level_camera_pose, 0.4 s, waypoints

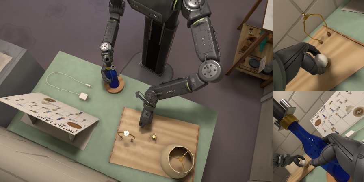R -112 994 501, 68 3 -74, -74 -1 -68, 47, tips 13 7 105, 18 66 106, 4 66 106, -10 68 103, -23 76 91. L 60 1068 272, 0 100 0, 29 0 96, 38, tips 12 -12 104, 20 -63 105, 6 -62 105, -8 -34 51, -18 -33 46. Base. Camera 1126, 2 92 39, 100 -2 0
R472748375568503426426499432047t500500500i500500500m500500500r500500500l500500500 L515767318500600500529500596038t500500500i500500500m500500500r500500500l500500500 B500500500

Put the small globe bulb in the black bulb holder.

R472749375568504427427499432032t499530496i500484498m500489497r499494499l500501500 L515764318500600501530499595023t501487498i499508499m500507498r500500498l500499498
